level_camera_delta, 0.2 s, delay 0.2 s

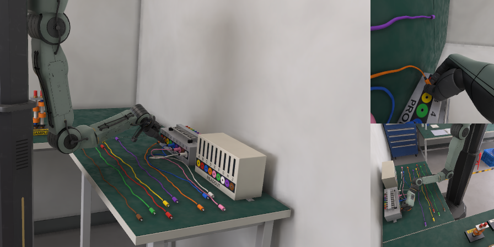R -61 611 2006, 71 60 37, -46 0 89, 0, tips 29 46 147, 22 70 150, 8 54 76, -14 52 67. Base. Camera 663, 2 26 97, 100 -8 0

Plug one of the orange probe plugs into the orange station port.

R494501499500501499500t494529487i506466484m500501499r500501500 B500500500
